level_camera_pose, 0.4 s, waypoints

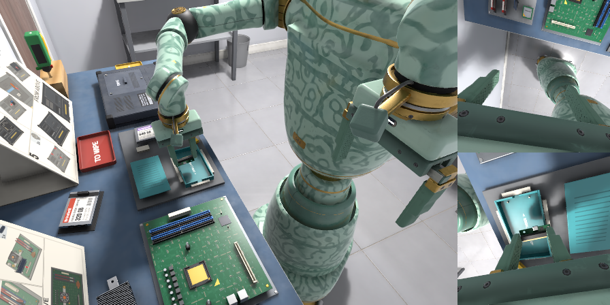R -107 529 554, 8 100 5, -91 9 -40, 42. L 193 284 255, 0 100 0, -40 0 92, 110. Base. Camera 588, 1 68 73, 100 -2 0
R473632389508600505409509460042 L548571314500600500460500592110 B500500500

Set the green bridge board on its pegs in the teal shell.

R482634383510599505409512460032
